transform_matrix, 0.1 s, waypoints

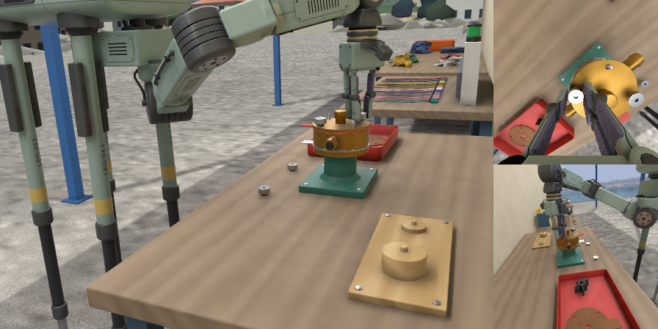R 698 49 162, 0 0 -100, -66 -75 0, 27. Base. Camera 900 -967 350, -41 86 -29, 91 42 -5
matrix: 0.747 -0.664 0.000 0.698 -0.664 -0.747 0.001 0.049 0.000 -0.001 -1.000 0.162; gripper: 0.027
base: 0.000 0.000 0.000

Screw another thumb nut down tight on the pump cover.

matrix: 0.750 -0.662 0.000 0.698 -0.662 -0.750 0.001 0.048 -0.001 0.000 -1.000 0.162; gripper: 0.033
base: 0.000 0.000 -0.001
